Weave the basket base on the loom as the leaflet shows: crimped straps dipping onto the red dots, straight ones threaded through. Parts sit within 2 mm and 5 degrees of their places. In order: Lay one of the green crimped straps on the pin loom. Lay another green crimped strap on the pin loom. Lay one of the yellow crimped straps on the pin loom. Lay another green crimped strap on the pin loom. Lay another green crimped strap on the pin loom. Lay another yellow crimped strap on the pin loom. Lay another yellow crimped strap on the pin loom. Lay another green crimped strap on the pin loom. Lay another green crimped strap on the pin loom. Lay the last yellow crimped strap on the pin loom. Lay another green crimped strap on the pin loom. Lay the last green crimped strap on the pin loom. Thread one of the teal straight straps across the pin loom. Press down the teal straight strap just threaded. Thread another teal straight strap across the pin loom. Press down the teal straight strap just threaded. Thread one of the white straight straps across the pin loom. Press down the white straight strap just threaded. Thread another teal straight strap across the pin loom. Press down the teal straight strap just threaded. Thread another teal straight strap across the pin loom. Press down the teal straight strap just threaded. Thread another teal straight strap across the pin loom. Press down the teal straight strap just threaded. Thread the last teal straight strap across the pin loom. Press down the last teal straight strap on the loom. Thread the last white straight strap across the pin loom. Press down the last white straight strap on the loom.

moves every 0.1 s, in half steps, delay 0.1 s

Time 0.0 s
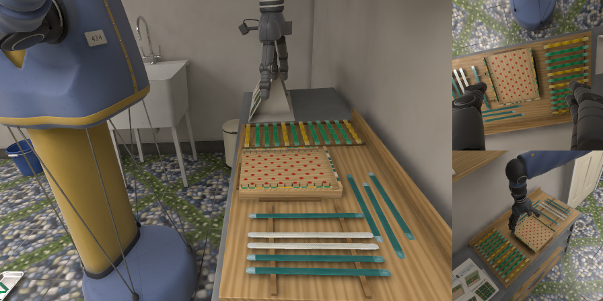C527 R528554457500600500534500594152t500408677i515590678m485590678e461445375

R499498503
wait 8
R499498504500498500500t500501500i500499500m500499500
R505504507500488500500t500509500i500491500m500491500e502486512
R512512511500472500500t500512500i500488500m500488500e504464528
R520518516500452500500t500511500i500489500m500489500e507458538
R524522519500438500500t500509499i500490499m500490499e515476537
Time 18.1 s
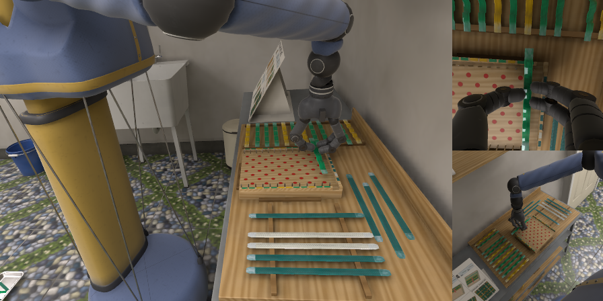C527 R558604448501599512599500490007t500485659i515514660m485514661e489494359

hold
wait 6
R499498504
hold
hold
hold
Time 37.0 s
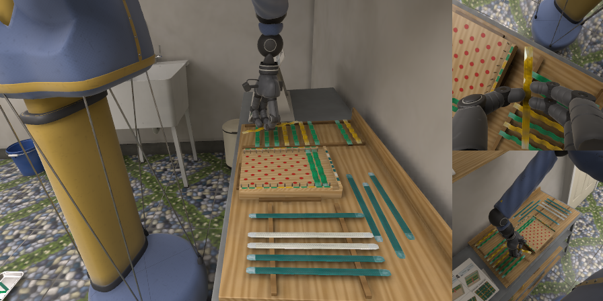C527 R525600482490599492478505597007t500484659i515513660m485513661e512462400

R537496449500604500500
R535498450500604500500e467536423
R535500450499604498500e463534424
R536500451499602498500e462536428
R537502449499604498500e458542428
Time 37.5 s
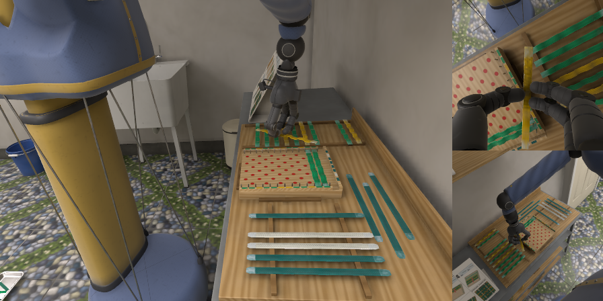C527 R535600469489599504567505574007t500484659i515513660m485513661e503472378

R540504446499604498500e457536432
R543510441500596500500e461536442
R546514437500586500500e464536451
R539516446499562498500
R525514464
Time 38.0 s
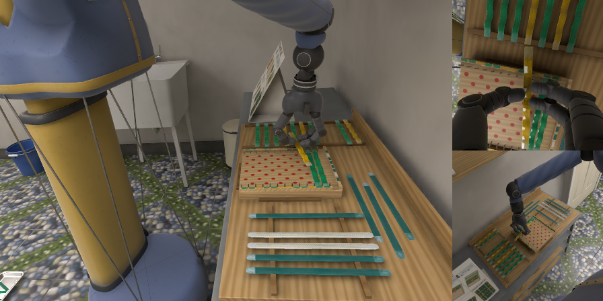C527 R546602453495599511600505497007t500484659i515513660m485513661e493481362

R515508482499506498500
R506504494
hold
hold
hold
hold
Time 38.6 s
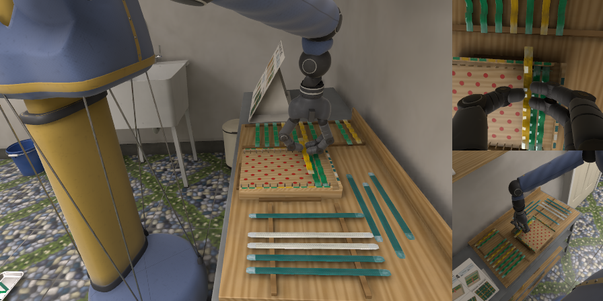C527 R549604449496599511599505490007t500484659i515513660m485513661e491484359

hold
hold
Rt500505497m500495497
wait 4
R497498492
R496498482498502501500
R495500474
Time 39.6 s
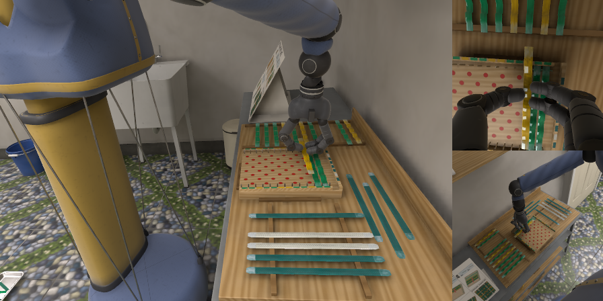C527 R549605448497599511599505490007t500484659i515513660m485513661e490484359

R495502472499502503500
R496508476499502503500
R497514484497502503500
R497516492
R498512501e501504502
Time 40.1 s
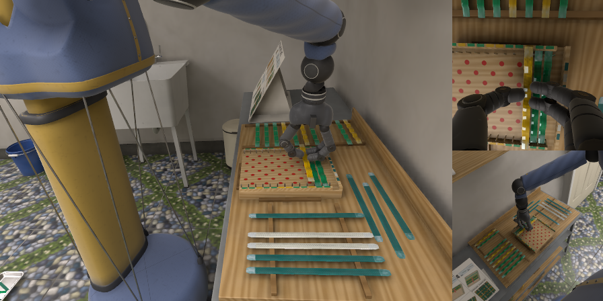C527 R548607441495599510599506488007t500484659i515513660m485513661e488484356

hold
hold
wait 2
Rt500504498i500498499m500496498
Rt500501499i500499499m500499499
Rt500499500i500501500m500501500
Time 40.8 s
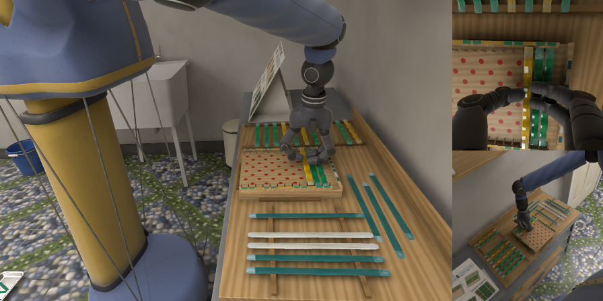C527 R548608441495599510599507488007t500484659i515513660m485513661e488485356

Rt500498500i500502500m500502500
Rt500496500i500504500m500504500
Rt500497500m500504500
Rt500499500
hold
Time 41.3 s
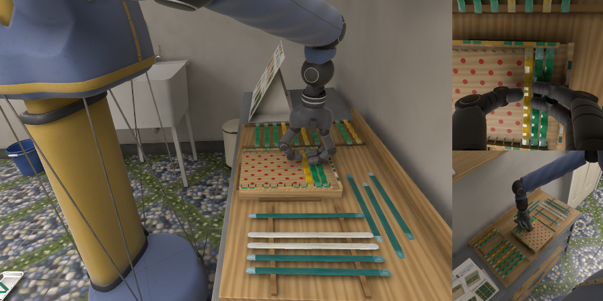C527 R548608441495599510599507488013t500481659i515516660m485516661e488485356

R499496503
R500480506
R503464516500496500500
R512458534499468498500
R517464555501438497500e544462554
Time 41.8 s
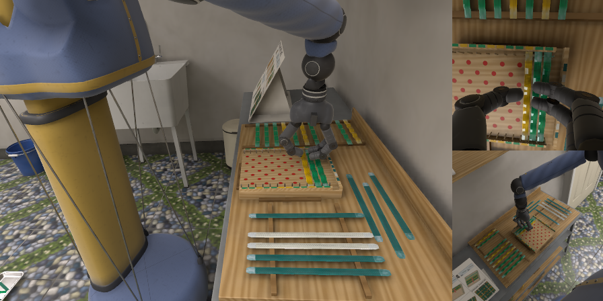C527 R549604443494599509599506491014t500481659i515517660m485518661e489483357

R522476564501416496500e551458569
R522488562501404496500e546464571
R520494559503398497500e547468575
R517496555503398497500
R518498551505398496500
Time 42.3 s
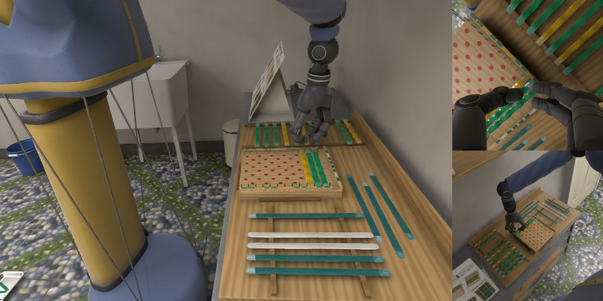C527 R555600458491599505574503567014t500481659i515517660m485518661e501473374

R517496549506398498500e535464570
R515498550504400501500e536460579
R516498552504400501500e533464582
R518498551504398501500e530466585
R517498549504398501500e526466588
